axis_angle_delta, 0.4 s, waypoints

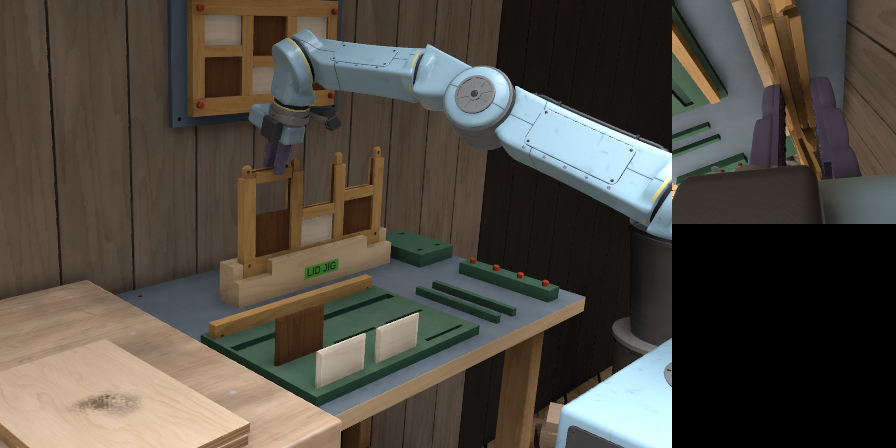R 817 103 224, 28 -2 -96, 96 1 28, 17. Base. Camera -202 987 511, 67 -68 -28, -70 -71 5

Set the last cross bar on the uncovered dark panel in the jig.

position: -0.6 -0.2 -0.3; rotation: 0.44 0.90 -0.01 2.0; gripper: 0.0
base: 0.0 0.0 0.0
